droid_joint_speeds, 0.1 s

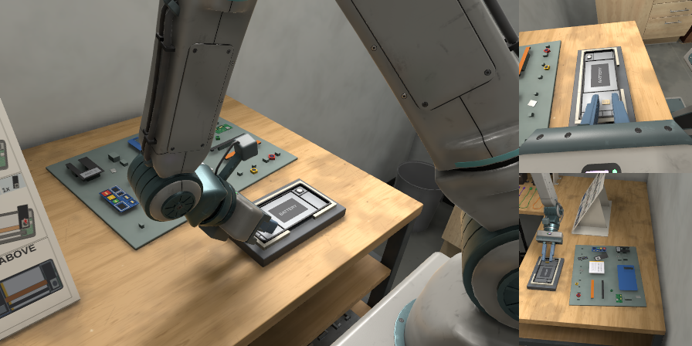R joints -27 35 1 131 -54 57 -15, 389 6 39, 0 -76 -66, -100 0 0, 21. Torso joints 528. Camera 33 378 479, 59 -58 -56, -67 -74 7

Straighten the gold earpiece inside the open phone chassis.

[0.00, -0.06, 0.01, 0.02, 0.03, 0.03, -0.03, 0.81, 0.000]
